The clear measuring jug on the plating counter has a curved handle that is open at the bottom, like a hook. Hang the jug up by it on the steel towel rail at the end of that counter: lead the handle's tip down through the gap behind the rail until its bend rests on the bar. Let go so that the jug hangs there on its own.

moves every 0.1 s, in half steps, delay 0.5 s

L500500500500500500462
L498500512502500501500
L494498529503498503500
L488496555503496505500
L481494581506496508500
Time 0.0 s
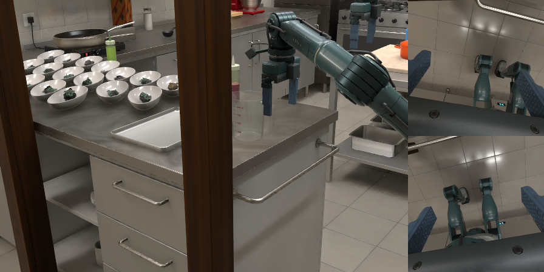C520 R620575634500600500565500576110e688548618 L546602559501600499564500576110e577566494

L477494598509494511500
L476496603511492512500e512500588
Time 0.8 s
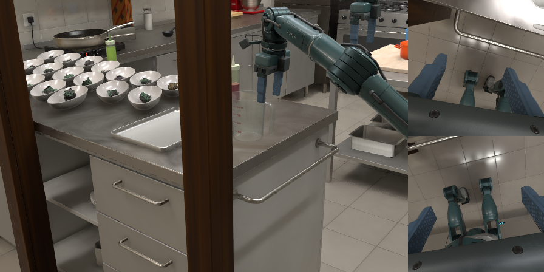C520 R620575634500600500565500576110e688548618 L540601586491599507559499580072e579566518

L469518571520486522500
L480516539515490516500
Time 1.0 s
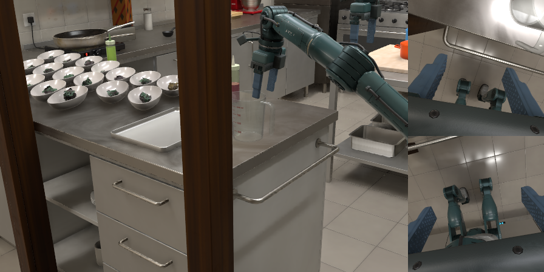C520 R620575634500600500565500576110e688548618 L537601597485598512557498582072e580568527

L490510515511494509500
L496502502506498505500
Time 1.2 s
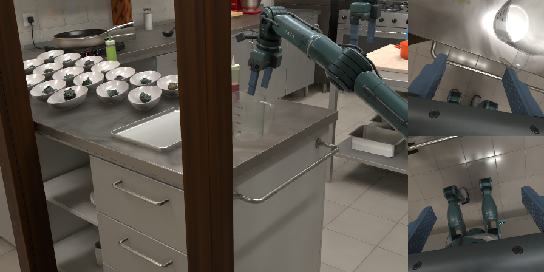C520 R620575634500600500565500576110e688548618 L534602607478596517554497584072e582572536

hold
L498500499
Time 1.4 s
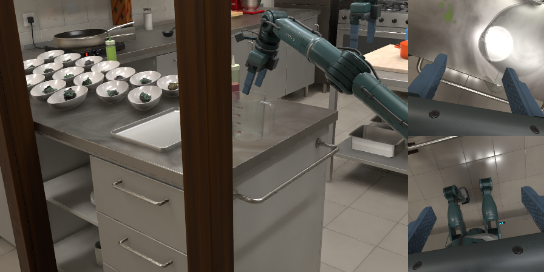C520 R620575634500600500565500576110e688548618 L531604615469592523550495587072e583574539

hold
L496508502
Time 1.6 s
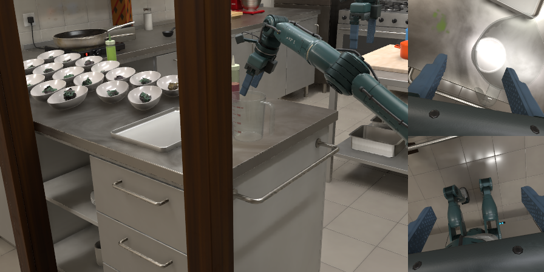C520 R620575634500600500565500576110e688548618 L529605617465590526548493588072e582573538

L494520508
L486536514
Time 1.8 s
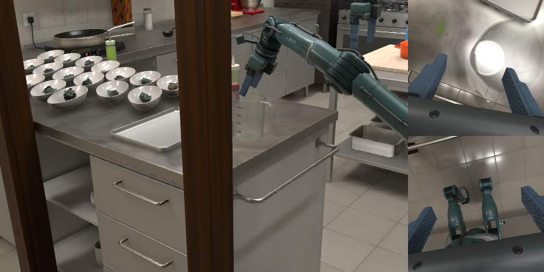C520 R620575634500600500565500576110e688548618 L529605617465590527548493588072e582573537

L480548517
L477554517
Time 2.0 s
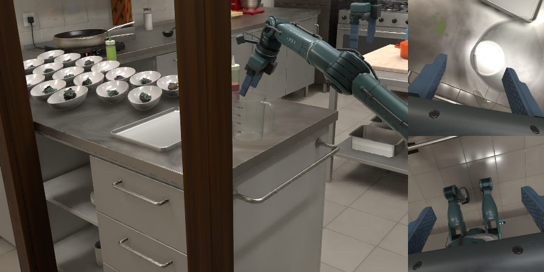C520 R620575634500600500565500576110e688548618 L529605617465590527548493588072e582573537

L479552516
L484542513
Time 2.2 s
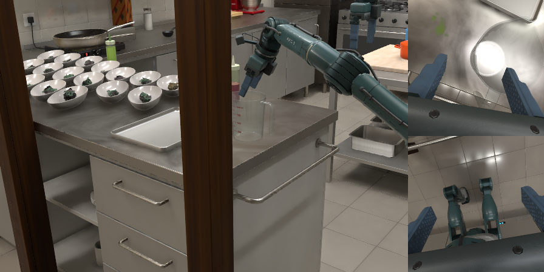C520 R620575634500600500565500576110e688548618 L528607618465590527548493588072e581574538

L489528509
L493514505
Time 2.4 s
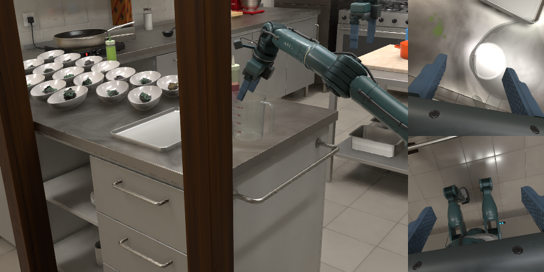C520 R620575634500600500565500576110e688548618 L526612619465590527548493588072e581577539

hold
hold
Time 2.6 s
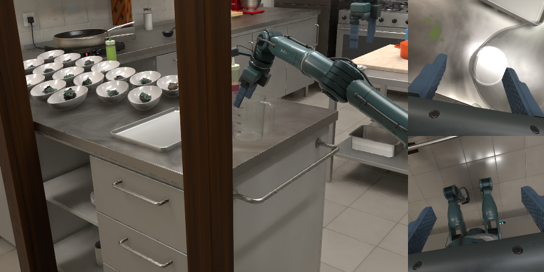C520 R620575634500600500565500576110e688548618 L524618621465590527548493588072e579581541

L502500501499500502460
L500500500499498502460
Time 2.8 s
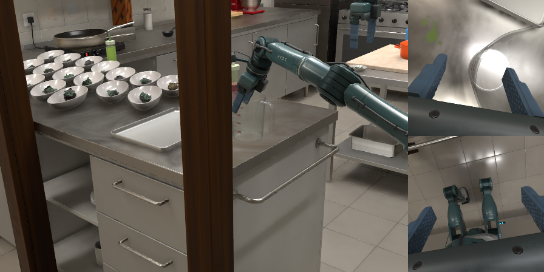C520 R620575634500600500565500576110e688548618 L523621622465590527548493588072e579583543

L500500500500498500460
L500500497500500500460
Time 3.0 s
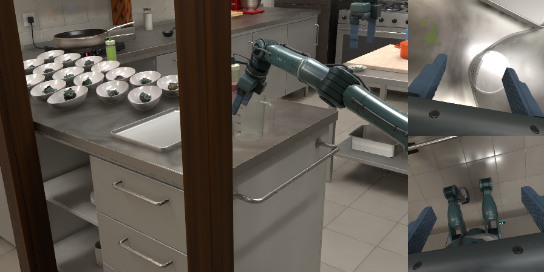C520 R620575634500600500565500576110e688548618 L522622622465590527548493588072e579583543

L501500498500500500460
L500498500500500500460
